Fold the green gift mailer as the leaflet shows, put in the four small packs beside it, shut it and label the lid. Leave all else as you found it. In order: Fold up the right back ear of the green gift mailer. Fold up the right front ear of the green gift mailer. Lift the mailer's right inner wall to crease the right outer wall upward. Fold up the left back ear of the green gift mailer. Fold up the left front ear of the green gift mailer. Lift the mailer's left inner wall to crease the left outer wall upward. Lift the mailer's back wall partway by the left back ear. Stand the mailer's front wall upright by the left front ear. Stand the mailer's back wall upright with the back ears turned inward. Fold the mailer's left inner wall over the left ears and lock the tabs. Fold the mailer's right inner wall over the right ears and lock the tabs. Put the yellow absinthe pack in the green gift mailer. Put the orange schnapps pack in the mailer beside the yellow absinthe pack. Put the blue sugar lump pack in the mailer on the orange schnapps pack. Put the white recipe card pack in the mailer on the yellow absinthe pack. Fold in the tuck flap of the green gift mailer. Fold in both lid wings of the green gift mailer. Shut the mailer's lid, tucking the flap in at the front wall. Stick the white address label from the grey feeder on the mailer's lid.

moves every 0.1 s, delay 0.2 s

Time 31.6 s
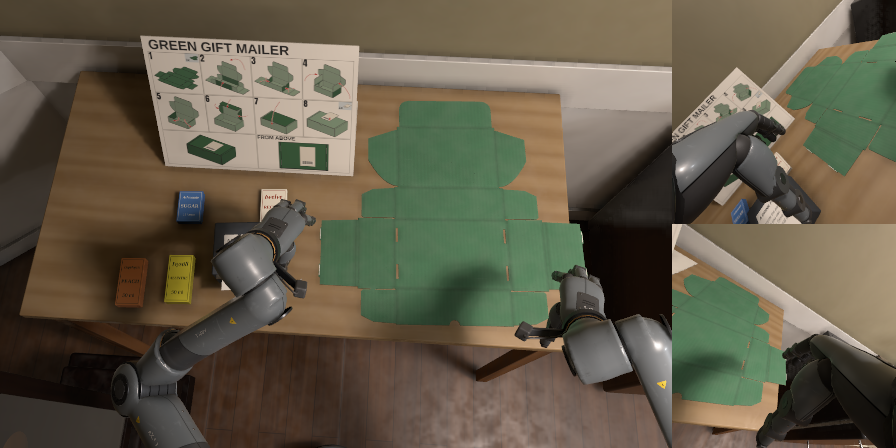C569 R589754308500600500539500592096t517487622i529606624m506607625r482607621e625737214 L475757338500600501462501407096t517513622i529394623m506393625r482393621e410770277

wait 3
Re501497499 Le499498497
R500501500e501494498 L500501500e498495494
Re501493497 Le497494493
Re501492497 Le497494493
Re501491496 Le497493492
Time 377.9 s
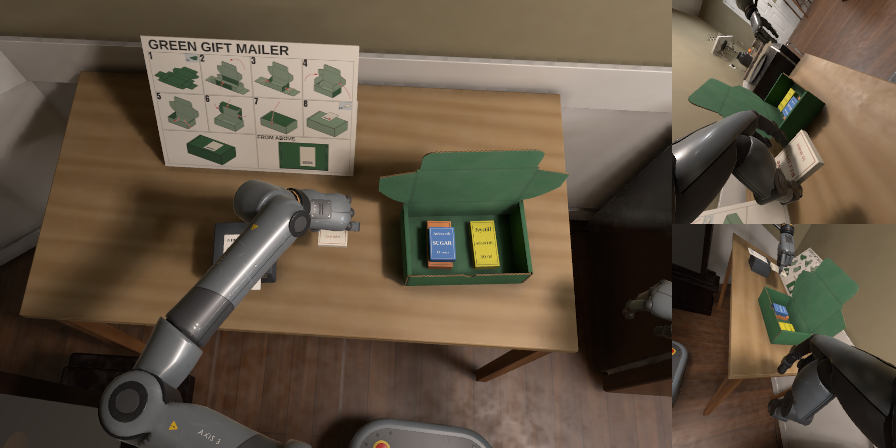C569 R633767305500600499426501567023t517519624i526574625m506544574r487540567e666740206 L497770354507595531400506502034t516490624i526423625m506456565r487458558e429714265

L565499501500499500500
L566499502
L565499502501499500500
L565500502
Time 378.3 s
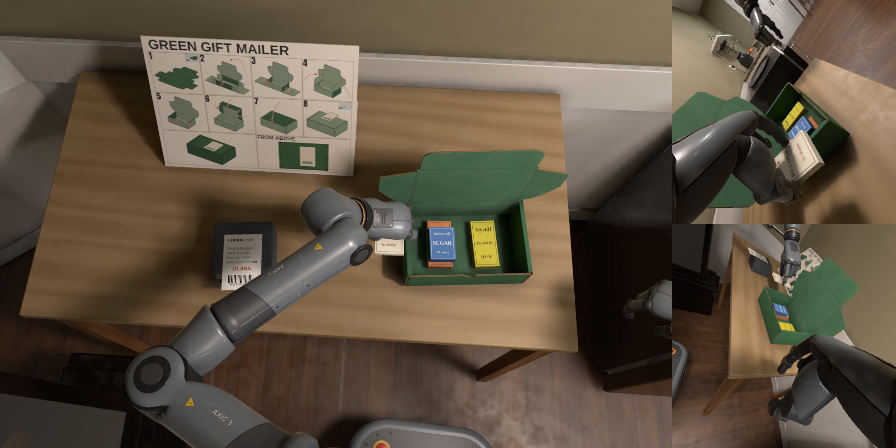C569 R633767305500600499426501567023t517519624i526574625m506544574r487540567e666740206 L524771351506595530400507501034t516490624i526423625m506455563r487458557e435721275

L564500503501499499500
L564500503
L563500503500499500500
L546500502
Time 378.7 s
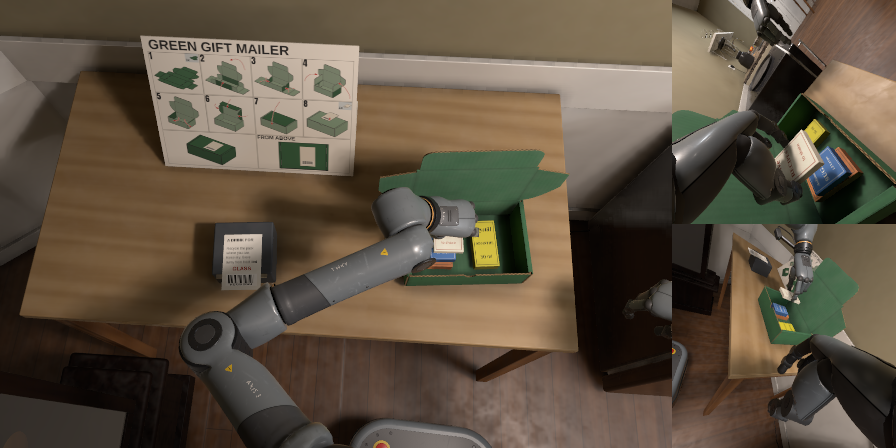C569 R633767305500600499426501567023t517519624i526574625m506544574r487540567e666740206 L552771352506595531400507499034t516490624i526423625m506455563r487458557e452730289

L520500501501499500500
hold
R498499500
hold
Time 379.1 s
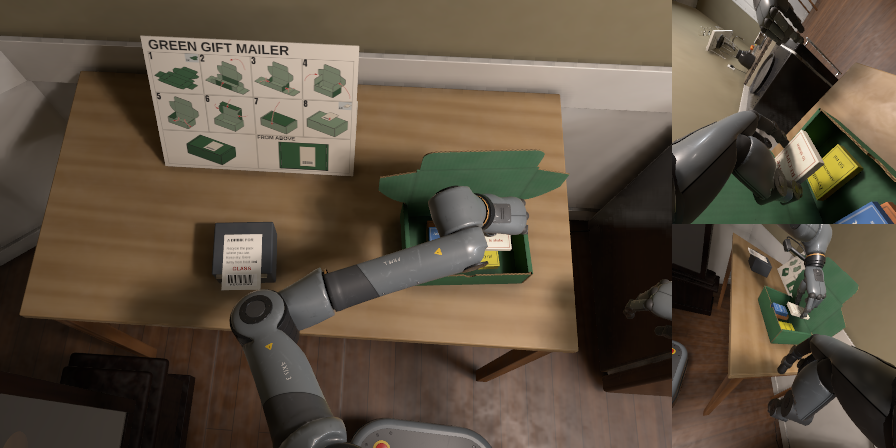C569 R633767305500600499426501567023t517519624i526574625m506544574r487540567e666740206 L571771353506595531400506498034t516490624i526423625m506455563r487458557e467734296

hold
hold
L500500501
L500500501
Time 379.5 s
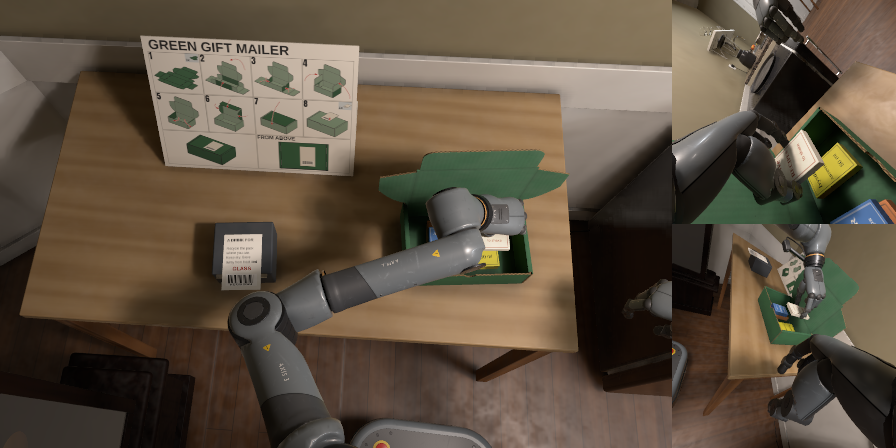C569 R633767305500600499426501567023t517519624i526574625m506544574r487540567e666740206 L571771353506595531400507498034t516490624i526423625m506455563r487458557e466734296

hold
hold
L500520500
R500500499 L500539500
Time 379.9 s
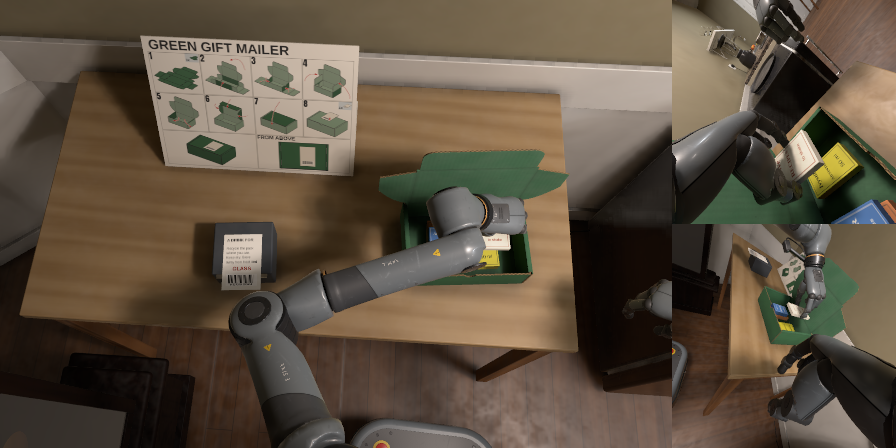C569 R633767305500600499426501567023t517519624i526574625m506544574r487540567e666740206 L571771353506595531400507498034t516490624i526423625m506455563r487458557e466734296

L499545500
L499538500
L500529499
L500518499
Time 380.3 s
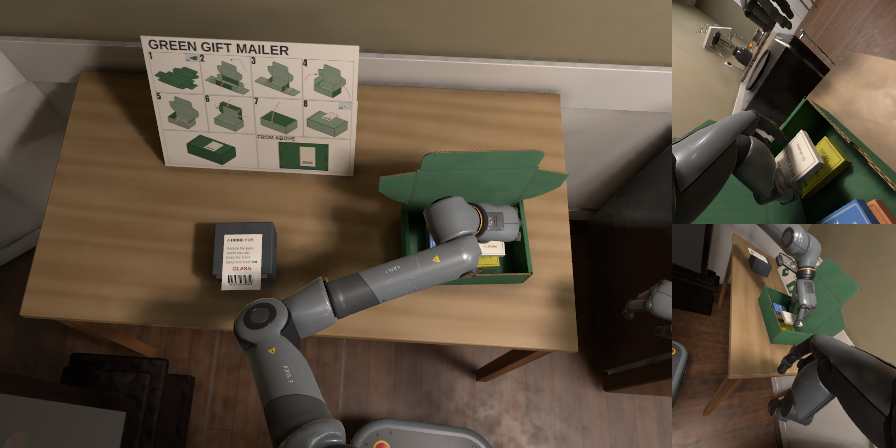C569 R633767305500600499426501567023t517519624i526574625m506544574r487540567e666740206 L571784353506595531400507498034t516490624i526423625m506455563r487458557e468739294

L500509499
hold
hold
hold
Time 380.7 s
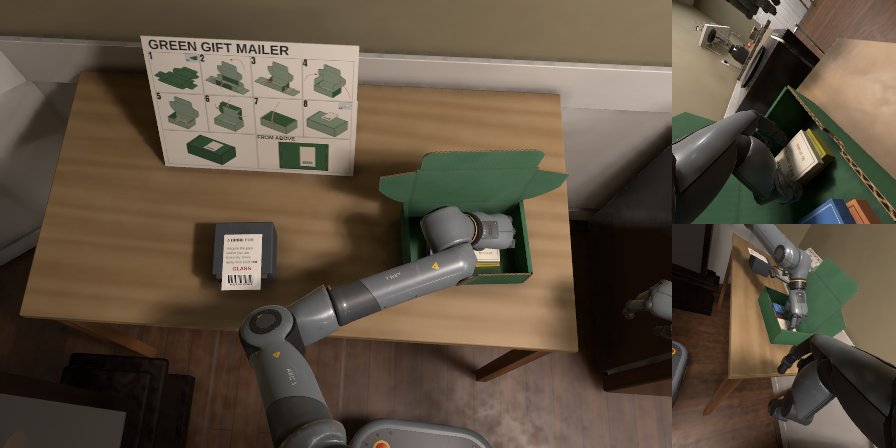C569 R633767305500600499426501567023t517519624i526574625m506544574r487540567e666740206 L571792353506595531400507498034t516490624i526423625m506455563r487458557e469742292

Lt501493500i499507499
Lt501500500i500500501
Lt500501500i500499500
Lt500502500i500499500
Lt500502500i500498499
Lt500503500i500498500
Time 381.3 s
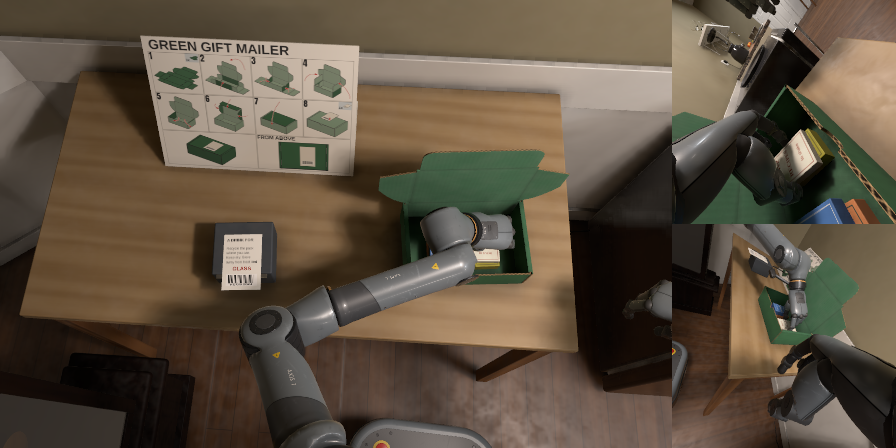C569 R633767305500600499426501567023t517519624i526574625m506544574r487540567e666740206 L571793353506595531400507498037t515491624i526421626m506455563r487458557e469742292

Lt501507500i501489500m500501504r500501503
Lt501507500i501489500m500502507r500501505
Lt501504500m500502507r500501505
Lm500500506r500501506
Lm500499505r500501505
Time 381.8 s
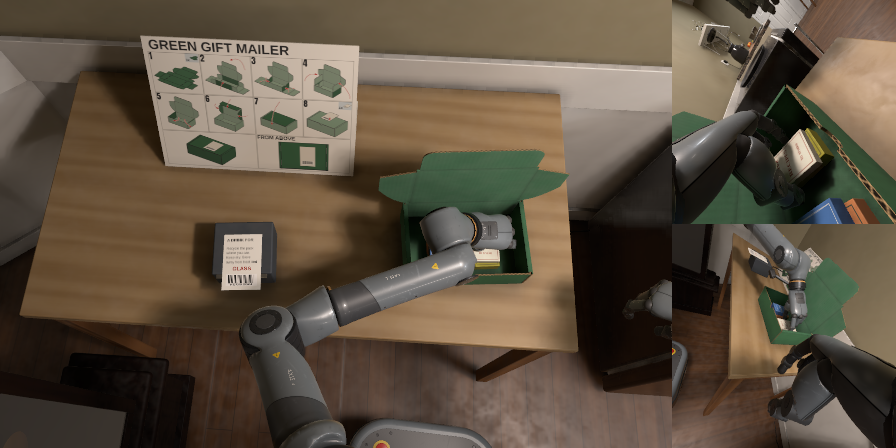C569 R633767305500600499426501567023t517519624i526574625m506544574r487540567e666740206 L571793353506595531400507498047t516498624i527412625m506456567r487459560e469743292

hold
L500497500m500500502
L500493500
L500482500
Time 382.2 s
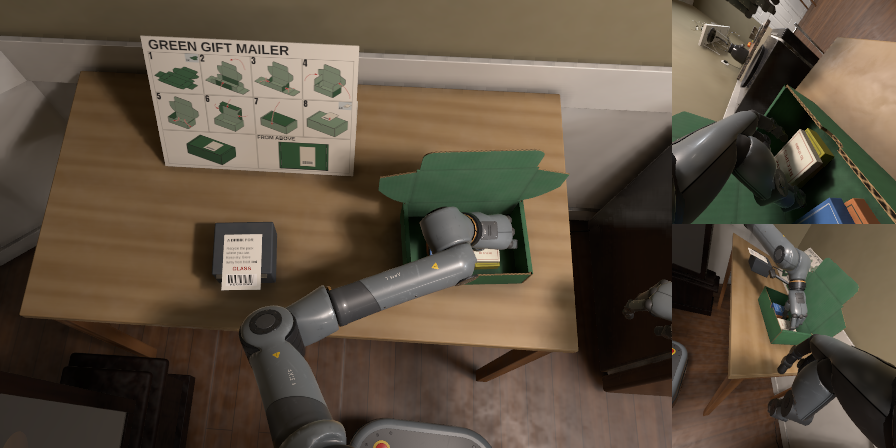C569 R633767305500600499426501567023t517519624i526574625m506544574r487540567e666740206 L571793353506595531400507498050t516499624i528409625m506456574r487460566e469743292

L500467500
L500457500
L500454500t500499500
L500465500
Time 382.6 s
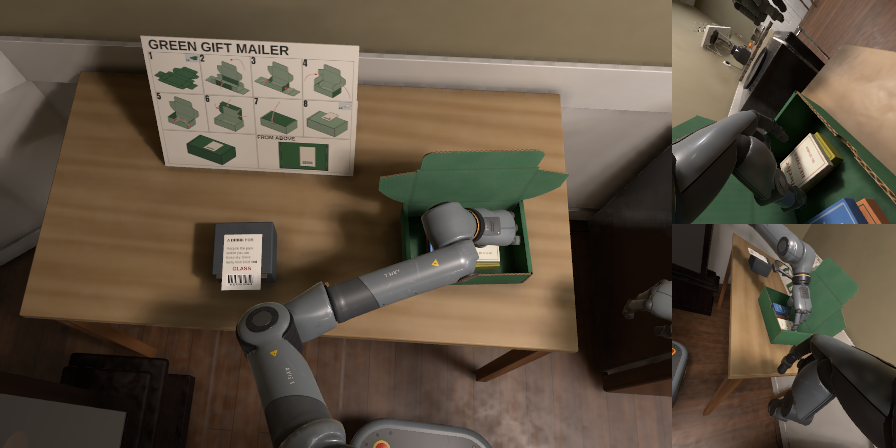C569 R633767305500600499426501567023t517519624i526574625m506544574r487540567e666740206 L571785353506595531400507498050t516499624i528409625m506456575r487460566e468740293

L500483500
hold
hold
hold
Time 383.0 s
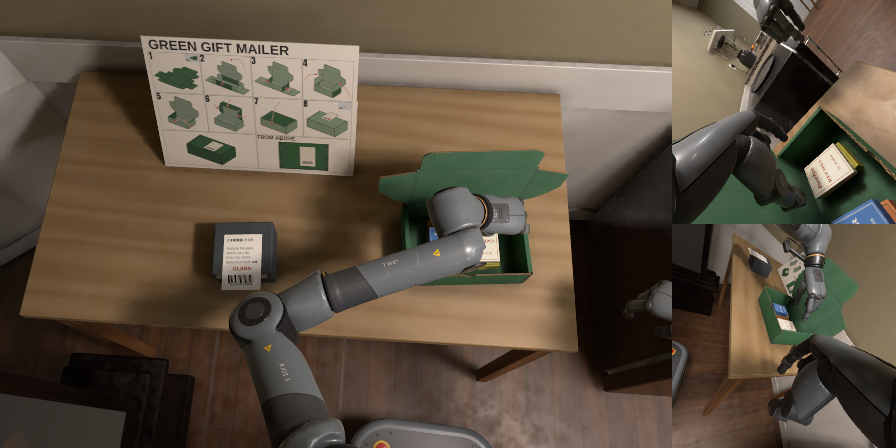C569 R633767305500600499426500567023t517519624i526574625m506544574r487540567e666740206 L571771353506595531400507498049t516498624i528409625m506456575r487460566e466735296

Lt500502500i500498500m500500504
Lt500506500i501493500m500495522
Lt500511499i501488499m500471543
Lt501512498i501488498m500448543
Lt501509498i501492498m500447526
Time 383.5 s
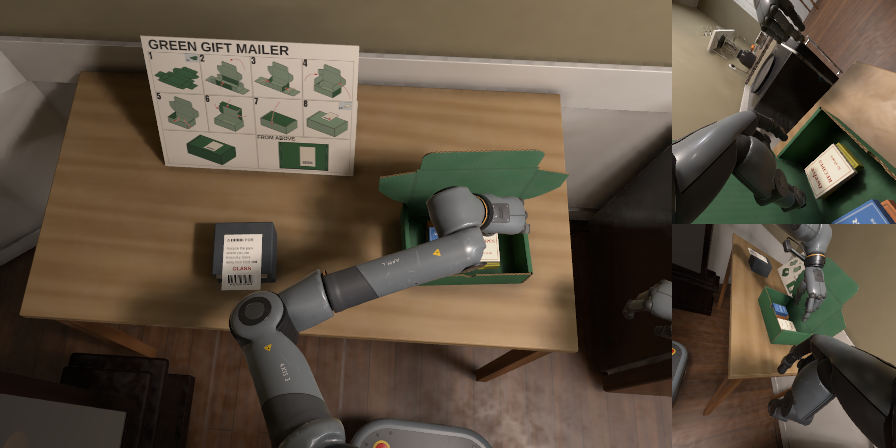C569 R633767305500600499426501567023t517519624i526574625m506544574r487540567e666740206 L571771353506595531400507498052t516500624i528407625m506457582r487460566e466735296

Lm500462507
Li500498500m500482500
Lt500501500
hold
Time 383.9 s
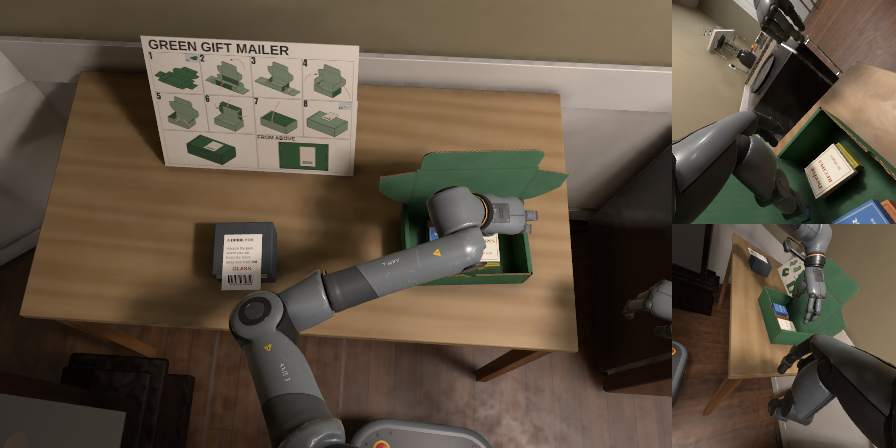C569 R633767305500600499426501567023t517519624i526574625m506544574r487540567e666740206 L571771353506595531400507498096t517512622i529395623m506401625r487460566e467735296

hold
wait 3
Rt500497501i500505502m500500505
Rt500487501i501515502m500505522
Rt500476500i502522501m500529543
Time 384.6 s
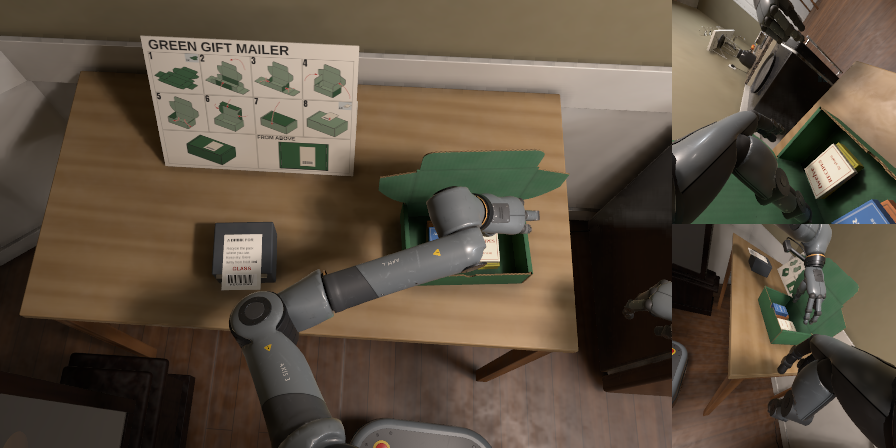C569 R633767305500600499426501567023t517519624i526574625m506544574r487540567e666740206 L571771353506595531400507498096t517513622i529394623m506393624r487460566e466735296

Rt500473498i503526497m500552543
Rt500480497m500552526
Rm500538507
Rm500518500
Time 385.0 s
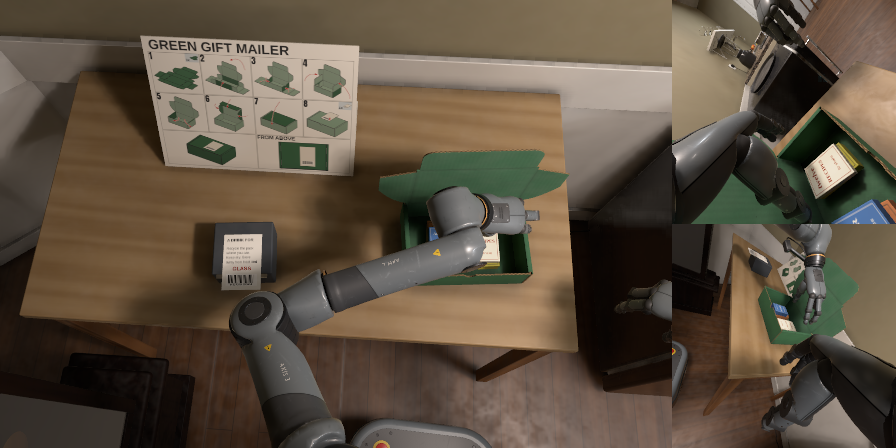C569 R633767305500600499426501567069t517497624i528596626m506568617r487540567e666740206 L571771353506595531400507498096t517513622i529394623m506393624r487460566e466735296

hold
hold
hold
hold
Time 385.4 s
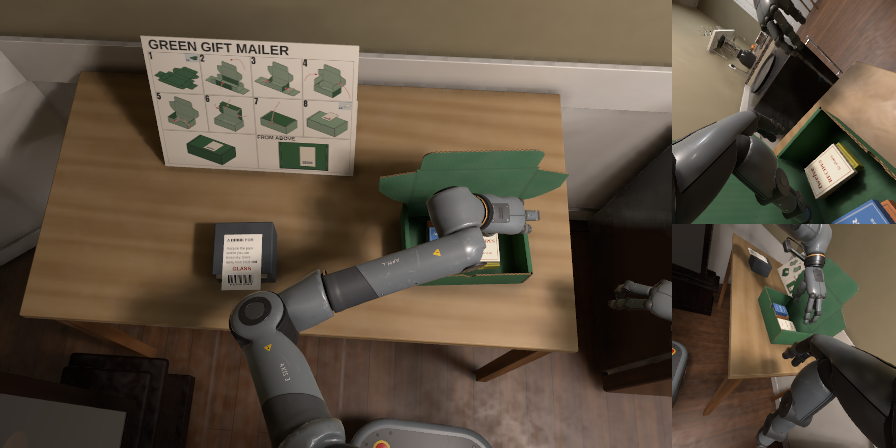C569 R633767305500600499426501567096t517487622i529606623m506607625r487540567e666740206 L571771353506595531400507498096t517513622i529394623m506393624r487460566e466735296

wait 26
R485489513502505501500t500502501i499493501m500497500 L484491497496491497500t500491502i500503501m500503500
R469479525504510502500t500508502i499488501m500491500 L468483494492482493500t500485502i499508501m500509500e470499483
R461474530504512502500t500511502i499485501m500488500 L459480493491478491500t500483501i499511501m500513500
R459473530505512502500t500513501i499488500m500488500 L459480493490478491500t500488500i499512500m500513500
R461474530505512502500i499488500m500488500 L461480493490478492500t500489500i499512500m500513500
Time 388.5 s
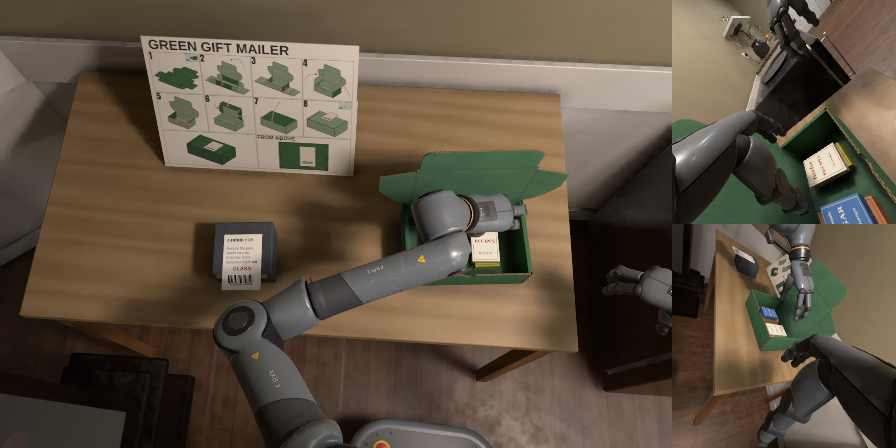C569 R625762312498600503432497573091t517491623i528596625m506601625r487540567e667740211 L563766351507596525403513481086t517502624i528400625m506399624r487460566e460735293

R464475530505512502500i499488500m500488500 L464481493490479493500t500487500i499512500m500512500
R464474530505512502500t500505499i499488500m500488500e492504547 L463481493490479493500i499512500m500512500
R462474530505513503500t500509499i500495500m500488500 L462481494490478492500i499512500m500512500
R461474530505513503500t500511500i500495500m500490500 L462481497490478492500i499511500m500511500
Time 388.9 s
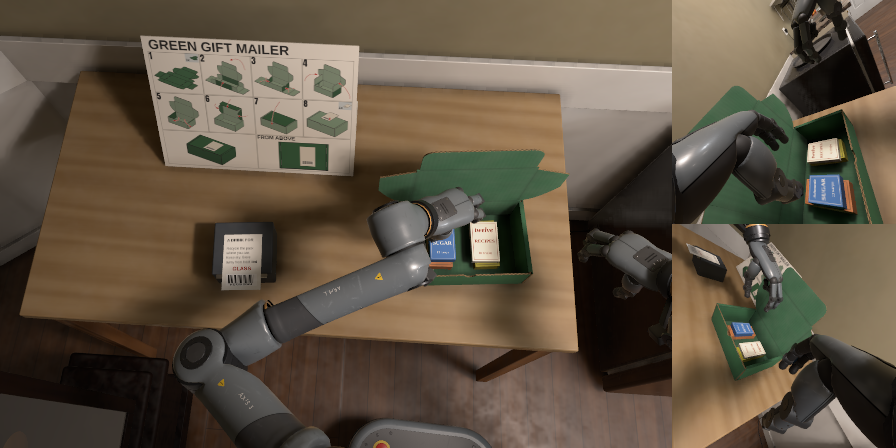C569 R608751325497600509446491584064t517503624i527581625m506585625r487540567e667740228 L546758348513598515416519449055t517487624i527415625m506415624r487460566e447734281

R462474530505512502500t500511500i500497500m500495500 L464482500490479492500t500498500i500505500m500505500
R463475531505512502500t500501500i500499500m500499500 L467483505491479492500t499498500i500504500m500503500
R463475531505512502500t500503500i500496500m500497500r500500499 L470485510491478492500t499497500
R462475530505512502500t500501500i500499500m500498500r500501500 L472486517490478493500t499500500i500501500m500500501
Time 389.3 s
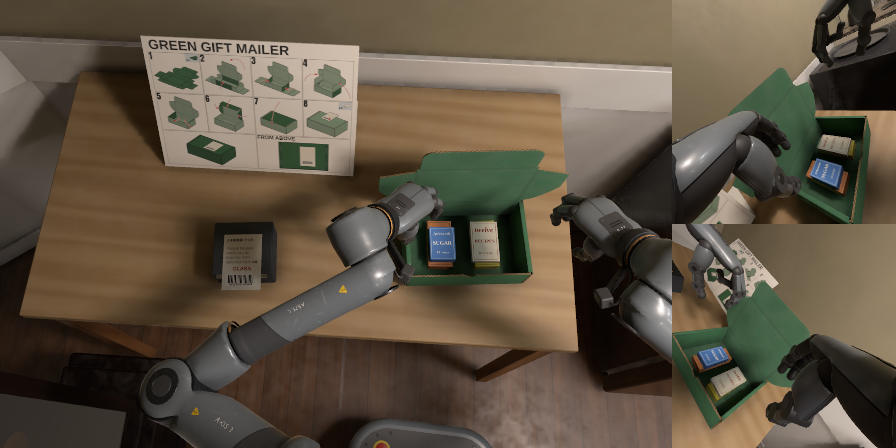C569 R592739339497599516463483591043t517515624i526574625m506575625r487540567e661740250 L530749346523597506440519422040t517483624i526426625m506427624r487460566e437730270

R462475530505512502500t500505500 L474487523490479493500t500496500i500502500m500502500
R462475530505512502500t500502500 L478488530491479492500t500498500i500501500m500501500
R462475530505512502500t500505499i500498499m500498499r500500499 L481489536491478492500t501496499i500502499m500502499
R462475531506512502500t500502500i500501500m500501500r500499500 L482489538491478492500t500499500i500499500m500499500
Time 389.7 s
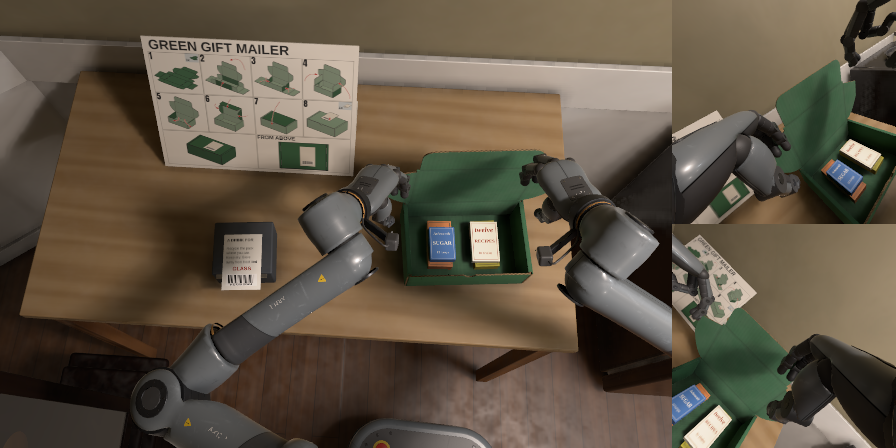C569 R576728352497597523481476595040t517517624i526573625m506573625r487541567e648737272 L519743354533594501470512405035t516480624i526429625m506428625r487460566e434728267

R465476528505511502500t500504500i500499500m500499500 L483491536491480493500m500499500
R478485517503506501500t500501500i500501500m500501500 L489494522495487496500m500499500
L497497507
Ri500501500m500501500
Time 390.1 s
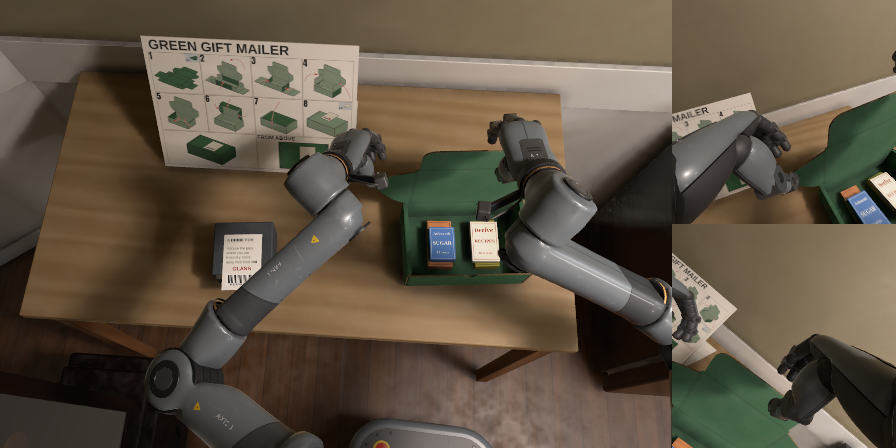C569 R560718364499595530497470595036t517520624i526573625m506573624r487540567e631729287 L512739370544590500500500400034t517478624i526428625m506428624r487460566e439728275

hold
hold
hold
R499500502 L498501500
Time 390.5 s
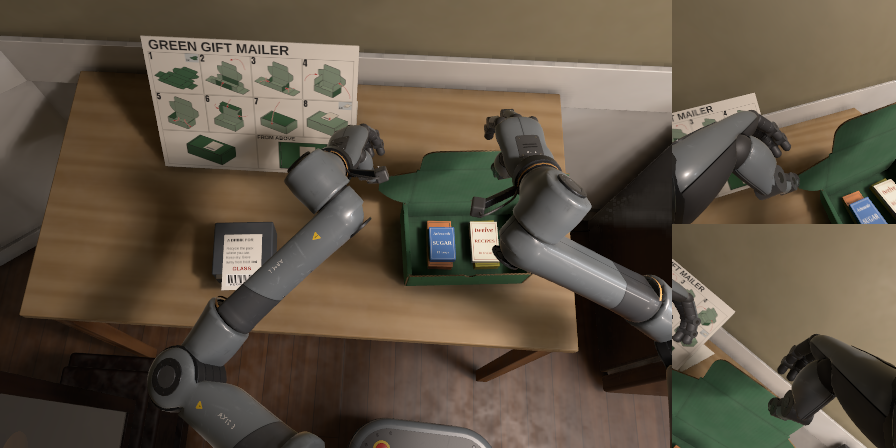C569 R560718365499595531498469595036t517520623i526573624m506573624r487540567e629728289 L512738370544590501502501400034t517478624i526428625m506428624r487460566e439728276

R499500502
L500500499
hold
hold
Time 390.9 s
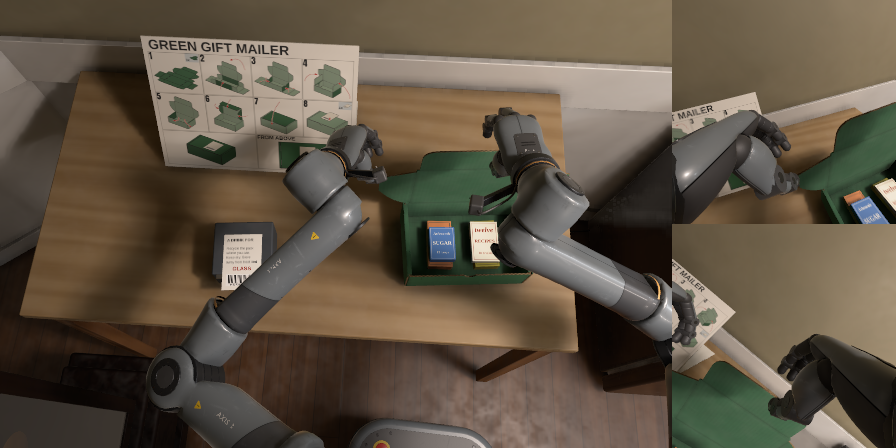C569 R560718365499595531498469595036t517520623i526573624m506573624r487540567e628728289 L511739370544590501502501400034t517478624i526428625m506428624r487460566e439728275

R500509503500501500500t500502500i500498500m500498500
R500518506t500505500i500496500m500496500
R500523508i500496500m500496500
R500523509t500504500i500496500m500496500
R500522509t500503500i500496500m500496500
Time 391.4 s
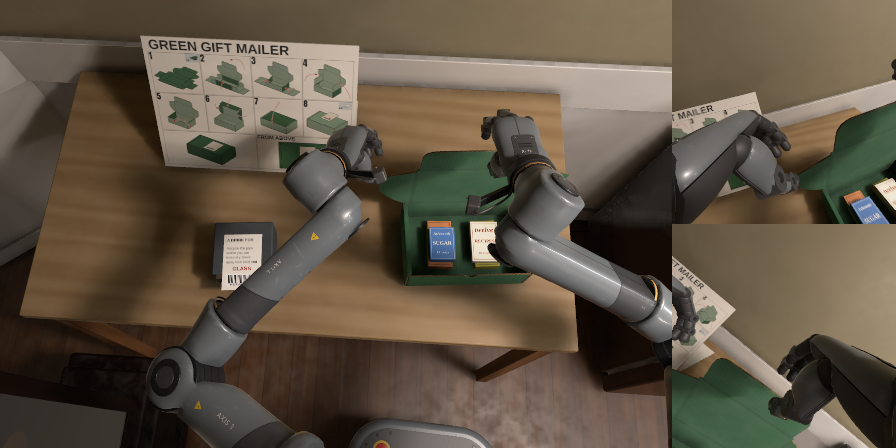C569 R560722367500595531498469595033t517522623i526572624m506572624r487540567e628729288 L511739370544590501502501400034t517478624i526428625m506428624r487460566e439729275

R500520507t500503500i500496500m500496500
R500513504t500503500i500496500m500496500
Rt500503500i500496500m500496500
Rt500503500i500496500m500496500
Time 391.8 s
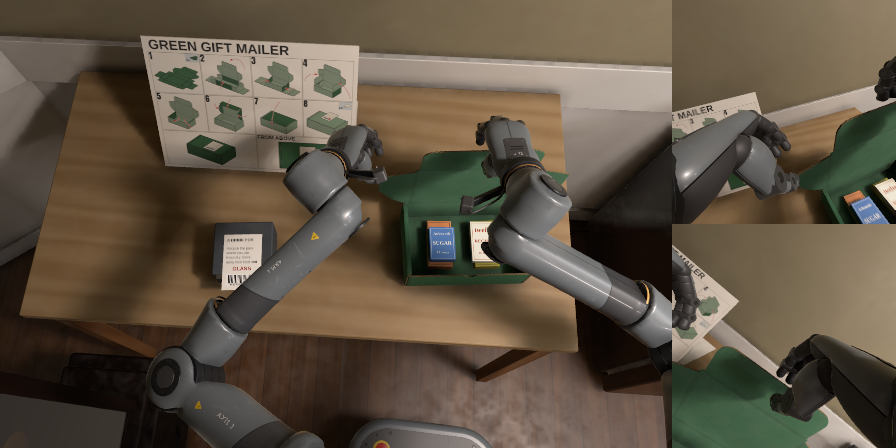C569 R560731370500595531498469595023t517527623i525567624m506566624r487540567e628733286 L511739370544590501502501400034t517478624i526428625m506428624r487460566e439729275

Rt500504500i500495500m500496500
Rt500504500i500495500m500496500
Rt500504500i500495500m500496500
Rt500504500i500495500m500495500
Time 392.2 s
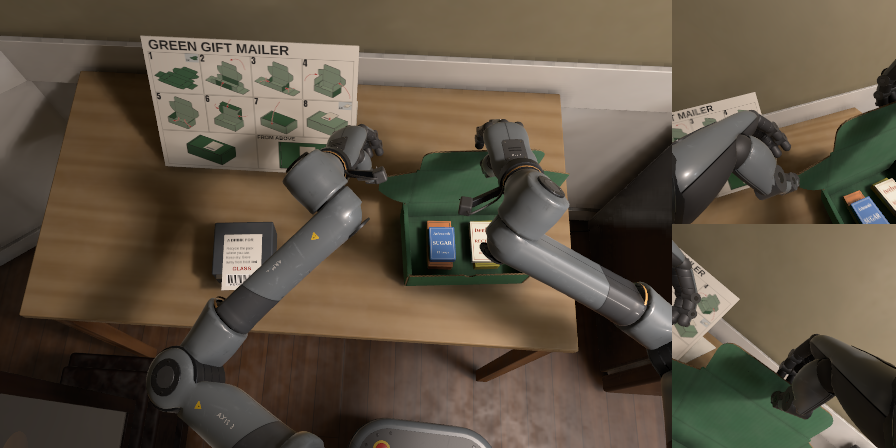C569 R560732371500595531498469595015t517530623i525562625m506562624r487540567e628733286 L511739370544590501502501400034t517478624i526428625m506428624r487460566e439729275

Rt500504500i500495500m500495500
Rt500504500i500495500m500495500
Rt500504500i500496500m500495500
Rt499500500i500499500m500499500
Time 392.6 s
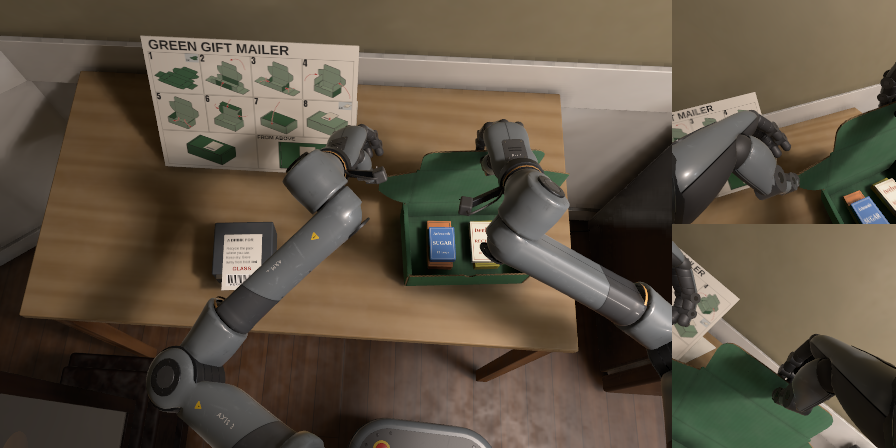C569 R560732371500595531498469595005t517535623i524556625m506556624r487540567e628733286 L511739370544590501502501400034t517478624i526428625m506428624r487460566e439729275

Rt500506498i500497498m500498498r500501499
Rt501512496i500494497m500496497r500500497
Rt502516494i499493496m500494496
R501499499i499493497m500494497r500500497
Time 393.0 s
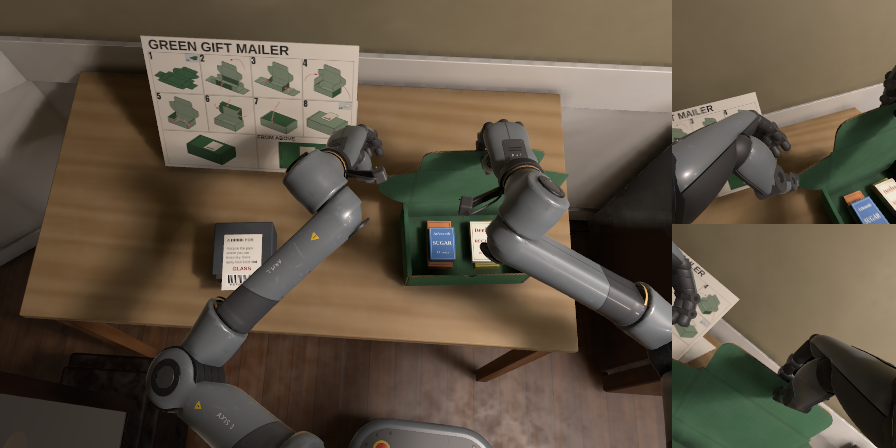C569 R560732371500595531498469595001t517536624i524553625m506554625r487540567e628733286 L511739370544590501502501400034t517478624i526428625m506428624r487460566e439729275

Ri499492497r500500497
Rr500500497
Rr500500497
Rr500500497
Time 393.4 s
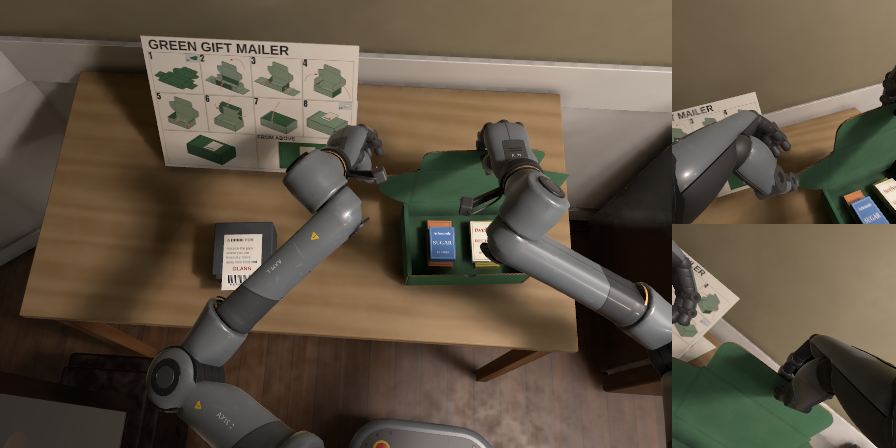C569 R560732371500595531498469595000t517538623i524553624m506553624r487540563e629733286 L511739370544590501502501400034t517478624i526428625m506428624r487460566e439729275

hold
R501500493505500500500r500501497
R501502481512500501500
R501504473517500501500e520518479
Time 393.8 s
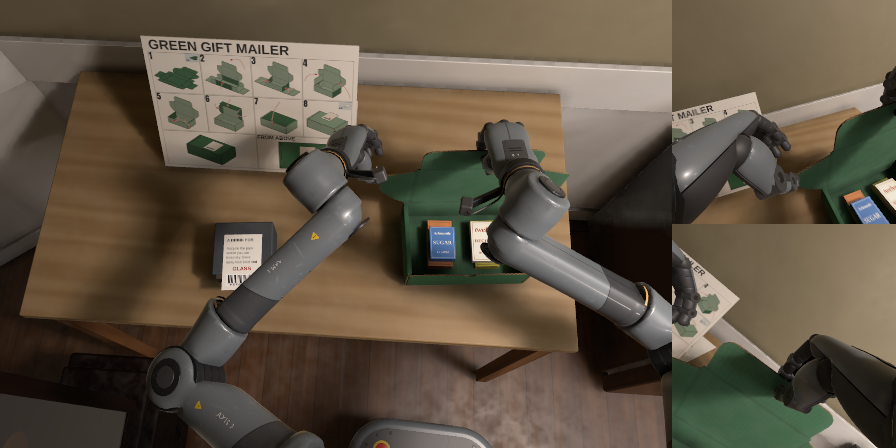C569 R560732371500595531498469595000t517538623i524553624m506553624r487540559e629733286 L511739370544590501502501400034t517478624i526428625m506428624r487460566e439729275

R501508473519500501500r500501499e520518477
R501511477519500500500
R501514481518501500500
R501517485518501501500
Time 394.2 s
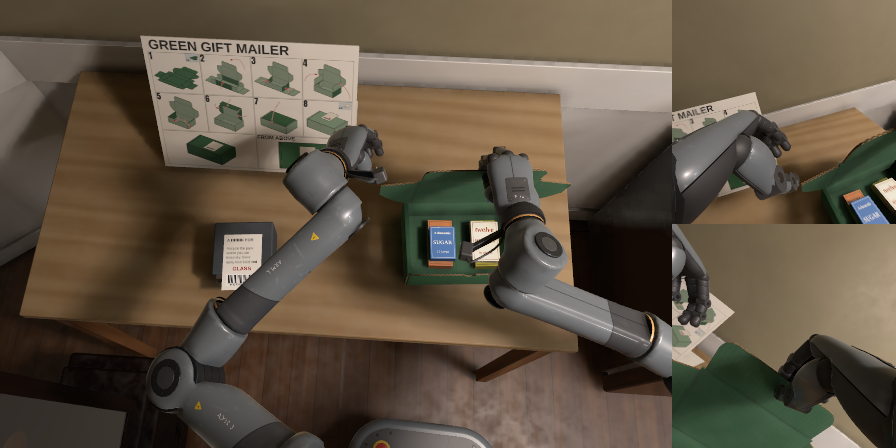C569 R560733361499584554499446584000t517539623i524553624m506554624r487542557e636740278 L511739370544590501502501400034t517478624i526428625m506428624r487460566e439729275

R501520489518500501500
R501522492518500500500t502510497i499490496m500491496r500501500e509512480
R501525495518500500500e507510483
R501527499517501500500t501509497i499489496m500491496e504509486
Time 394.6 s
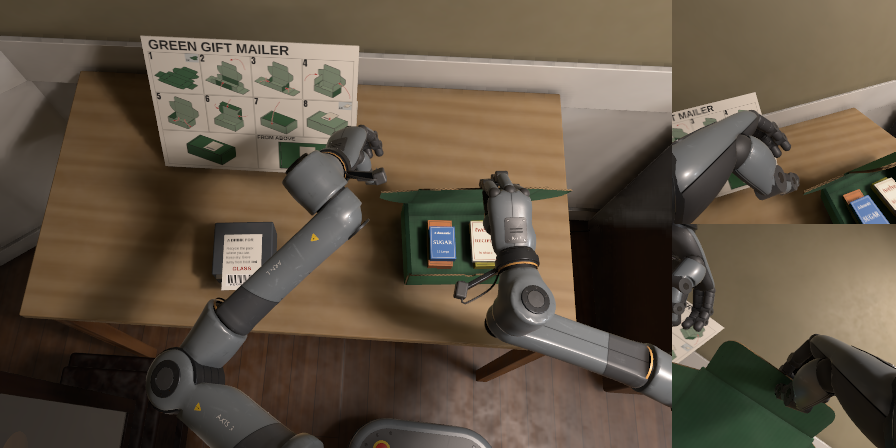C569 R560737354498565576500424565000t517542621i524556625m506556625r487542557e641747268 L511739369544590502502501400034t517478624i526428625m506428624r487460566e439729275

R501529502517501500500e501508490
R501529503517500500500e499506494
R501529505517500500500e496504498
R501526506518500500500e492503503
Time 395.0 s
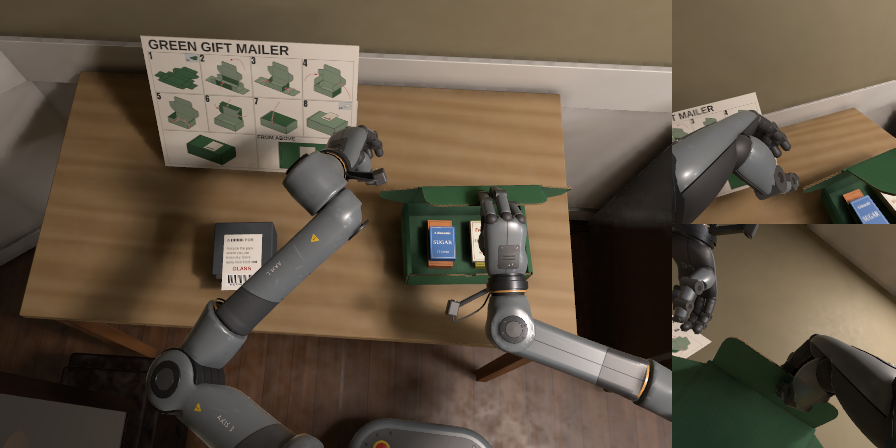C569 R560743352498541591500409541000t517543621i524557625m506557625r486543557e643751263 L511739369544590502502501400034t517478624i526428625m506428624r487460566e439729275

R501523506518500500500t502511496i499490497m500491496e489503506
R500521507514500500500e488503507
R500519508508500500500
R500515508
